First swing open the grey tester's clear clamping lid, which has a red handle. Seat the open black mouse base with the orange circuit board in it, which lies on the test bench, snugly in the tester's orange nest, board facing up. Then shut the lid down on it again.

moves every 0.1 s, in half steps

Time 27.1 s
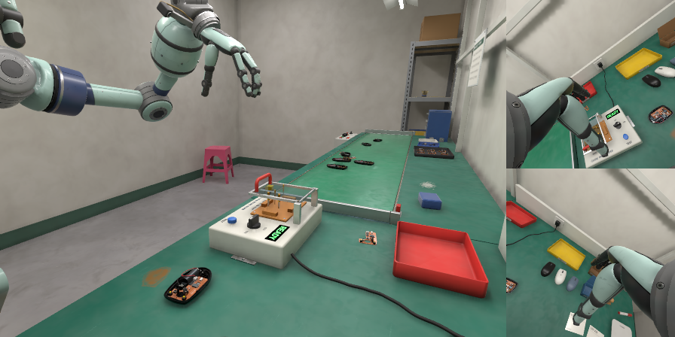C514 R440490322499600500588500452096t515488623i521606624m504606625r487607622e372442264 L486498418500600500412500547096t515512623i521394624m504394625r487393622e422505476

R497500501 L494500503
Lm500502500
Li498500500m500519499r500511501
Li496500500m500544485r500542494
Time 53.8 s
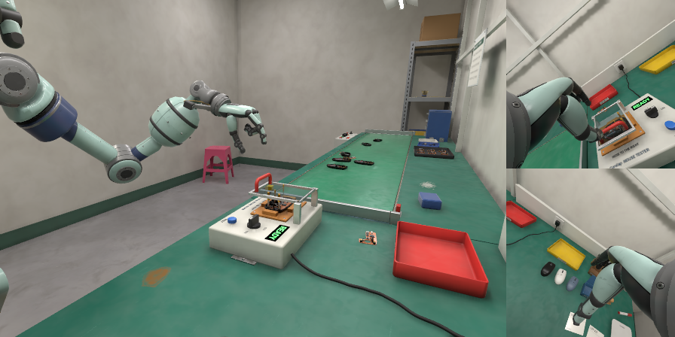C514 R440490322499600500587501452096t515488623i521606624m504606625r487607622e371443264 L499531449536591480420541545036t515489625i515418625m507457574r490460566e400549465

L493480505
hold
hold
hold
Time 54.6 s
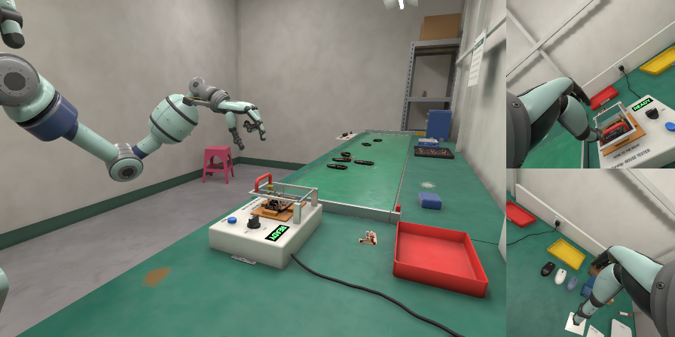C514 R440490322499600500587501452096t515488623i521606624m504606625r487607622e371443264 L498530449536591480420541545036t515489625i515418625m507457574r490460566e401548466

hold
hold
hold
hold
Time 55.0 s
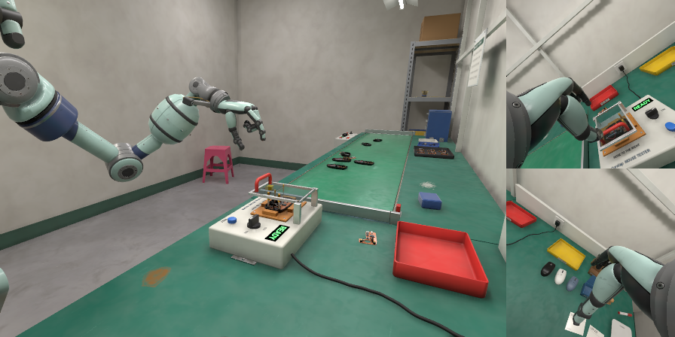C514 R440490322499600500587501452096t515488623i521606624m504606625r487607622e371443264 L498530449536591480420541545036t515489625i515418625m507457574r490460566e401548466

done
